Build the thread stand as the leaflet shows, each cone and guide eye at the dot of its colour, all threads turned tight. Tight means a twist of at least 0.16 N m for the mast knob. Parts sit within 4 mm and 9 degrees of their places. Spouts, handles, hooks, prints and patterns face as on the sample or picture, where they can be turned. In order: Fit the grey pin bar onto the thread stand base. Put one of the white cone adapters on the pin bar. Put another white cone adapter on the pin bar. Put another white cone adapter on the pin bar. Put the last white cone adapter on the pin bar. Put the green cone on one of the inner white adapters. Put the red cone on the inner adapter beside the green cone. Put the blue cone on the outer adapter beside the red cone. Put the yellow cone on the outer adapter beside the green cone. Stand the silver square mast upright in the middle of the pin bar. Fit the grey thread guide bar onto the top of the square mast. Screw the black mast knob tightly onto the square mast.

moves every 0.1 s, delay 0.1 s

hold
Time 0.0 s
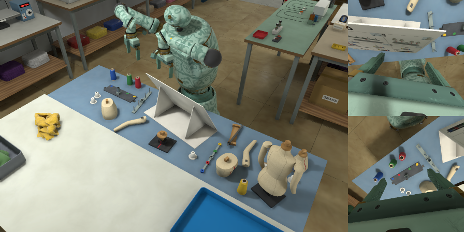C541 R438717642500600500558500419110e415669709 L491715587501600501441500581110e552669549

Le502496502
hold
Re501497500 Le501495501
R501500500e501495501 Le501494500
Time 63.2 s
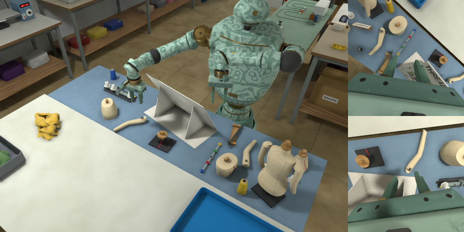C541 R457735541499600500410499544044e474702612 L564709507497594467401501512044e622641491

B486565560
B487564558
B487562557
B488560555
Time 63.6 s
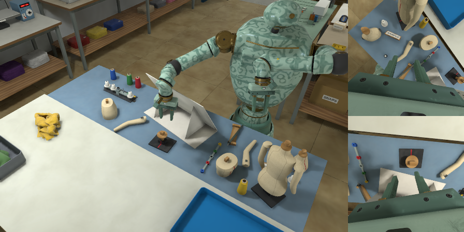C541 R505735504499600500403499525044e511702573 L617709492504594467400501491044e682641488

B489557552
B490554549
B490550545
B491545541
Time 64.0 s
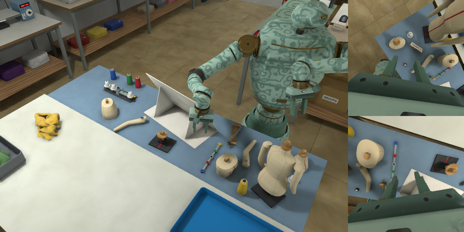C541 R545735483499600500401499510044e541702552 L658709488509594468403501476044e722641494

B492540537
B494535532
B495529527
B496523521
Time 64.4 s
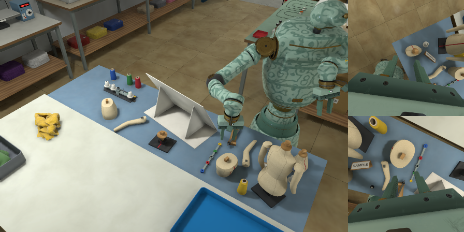C541 R573735473499600500400499500044e561702541 L684709489512594469406501467044e748641502

B497517516
B498511510
hold
hold
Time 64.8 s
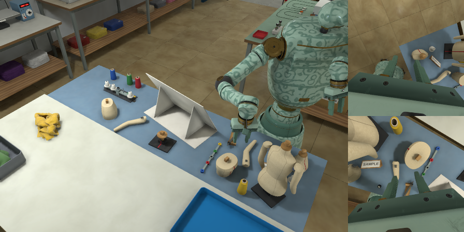C541 R582735470499600500400499497044e569702538 L693709490513594469407501464044e756641505

hold
R500488500
R501475500
R502462499e490468495
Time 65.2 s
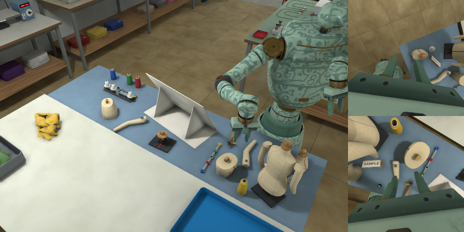C541 R582730470499600499400499497044e567698537 L693709490513594469407501464044e756641505

R504454499e489458493
R510450497500500500500e494456490
R517451495e500458486
R526455493e505461484
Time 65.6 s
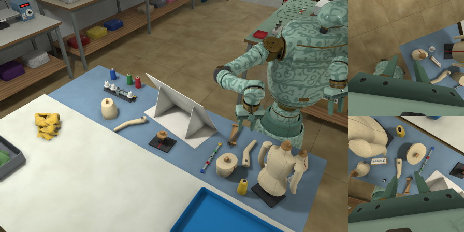C541 R585712469499600499400499497044e564684534 L692709490513594469407501464044e756641505

R534463491500500500500e511464480
R541472489e516468478
R546480488e520477476
R549489488
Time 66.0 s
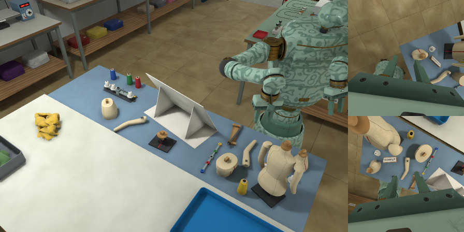C541 R603697464499600500400499497044e571666523 L693709490513594469407501464044e756641505

R550495487
R551499487
R551503487
R549509488
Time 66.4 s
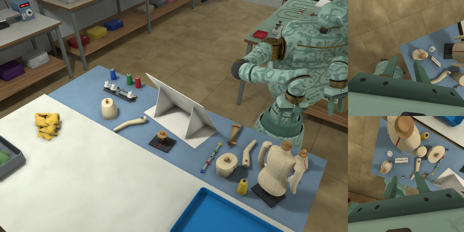C541 R623696458499600500400499497044e580664514 L693709490513594469407501464044e756641505

R546516488
R541525489
R536533491
R528542493
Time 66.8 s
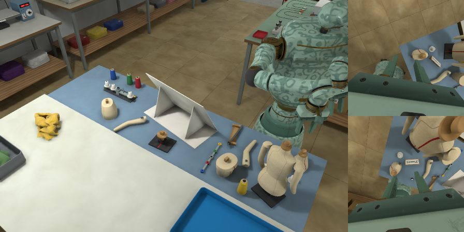C541 R644707452499600500400499497044e597670503 L693709490513594469407501464044e756641505

R519547495
R510550498
R504552499e505540505
R501553500e505541507
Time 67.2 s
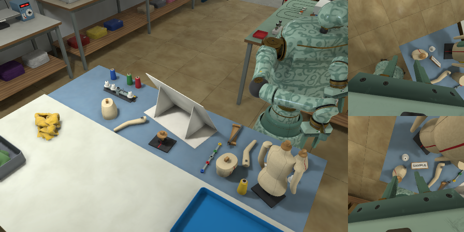C541 R649726450499600500400499497044e601680502 L693709490513594469407501464044e756641505

R499553500
R499553501
R499552501499501500500
R499550501
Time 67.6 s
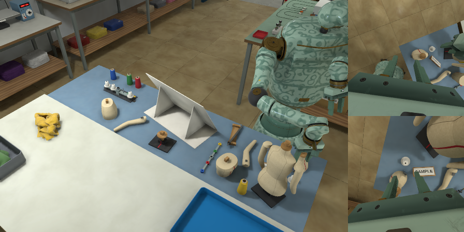C541 R649749450499600500400499497044e604696505 L693709490513594469407501464044e756641505

R499546500
R499536500
R499525501
R500512501
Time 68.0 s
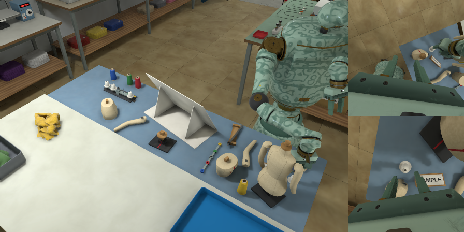C541 R649769450499600500400499497044e608707509 L693709490513594469407501464044e756641505

R500503500
hold
hold
R499507498500500499500
R499515496
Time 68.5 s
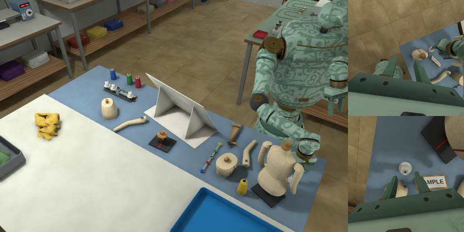C541 R649769450499600499400499498044e608707509 L693709490513594469407501464044e756641505

R501519497
R501520499
R500517501
R500512501
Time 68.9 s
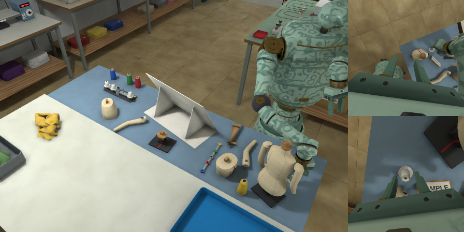C541 R649777449500600499400500498044e612710510 L693709490513594469407501464044e756641505

R500505500
hold
hold
R500500500500500500460
